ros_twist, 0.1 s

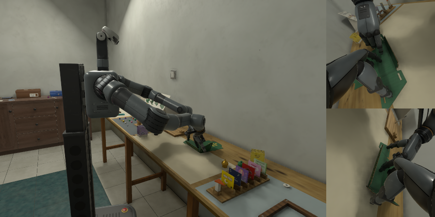R 618 -136 28, 37 -15 -92, 11 99 -12, 53, tips 17 -1 123, 28 94 125, 6 44 75, -13 40 67. L 619 -4 16, 1 -1 -100, -32 95 -1, 61, tips 17 6 123, 28 -98 125, 6 -44 74, -13 -40 65. Base. Camera 110 -1161 518, 24 95 -21, 97 -24 2

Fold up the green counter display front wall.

right_twist: {linear: {x: 0.002, y: -0.004, z: -0.032}, angular: {x: 0.00, y: 0.00, z: 0.00}}
right_gripper: {position: 0.053}
right_thumb: {thumb_x: 0.000, thumb_y: 0.000, thumb_z: 0.000}
right_index: {index_x: 0.000, index_y: 0.000, index_z: 0.000}
right_middle: {middle_x: 0.000, middle_y: 0.000, middle_z: 0.000}
right_ring: {ring_x: 0.000, ring_y: 0.000, ring_z: 0.000}
left_twist: {linear: {x: 0.000, y: 0.000, z: 0.000}, angular: {x: 0.00, y: 0.00, z: 0.00}}
left_gripper: {position: 0.059}
left_thumb: {thumb_x: 0.000, thumb_y: 0.000, thumb_z: 0.000}
left_index: {index_x: 0.000, index_y: 0.000, index_z: 0.000}
left_middle: {middle_x: 0.000, middle_y: 0.000, middle_z: 0.000}
left_ring: {ring_x: 0.000, ring_y: 0.000, ring_z: 0.000}
cmd_vel: {linear: {x: 0.000, y: 0.000}, angular: {z: 0.00}}
